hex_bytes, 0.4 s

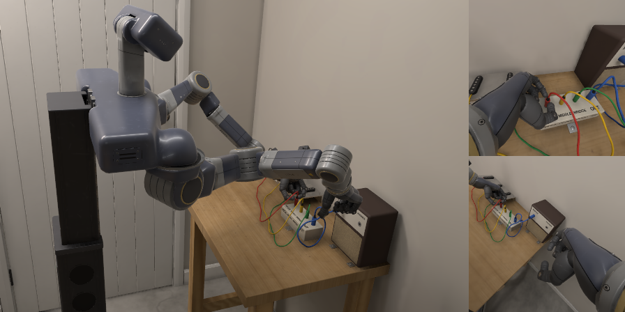R 292 613 1032, -14 98 16, 74 0 67, 15, tips 18 26 106, 17 68 108, 6 44 74, -10 40 66, -21 39 60. L 276 797 1422, 29 78 -56, -89 1 -45, 9, tips 23 -29 107, 19 -60 108, 6 -46 63, -10 -43 55, -22 -42 50. Base. Camera 867, 3 41 91, 100 -7 0

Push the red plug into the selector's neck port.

800800800800800800D7B8008008008008008008008008008008008008008008008388107B580147180BEBA7BC7E27F57F37E580080080E88780382384C7F7807834800800800
